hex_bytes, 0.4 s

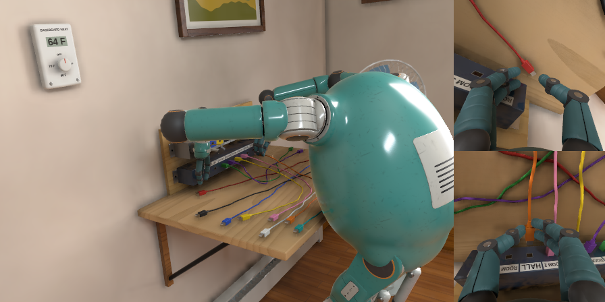R 111 481 1621, -16 99 -1, -54 -10 -84, 9, tips 0 -13 145, 12 11 146, -12 14 147. L -136 486 1361, -12 99 5, -19 3 -98, 29, tips 0 24 146, 12 -22 147, -12 -22 146. Base. Camera 553, -2 27 96, 100 9 0

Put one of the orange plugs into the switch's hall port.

70C80382D7E081B7F2FFF800800800800800800800800800800800800800800800C19800800800800800800800800800800800800
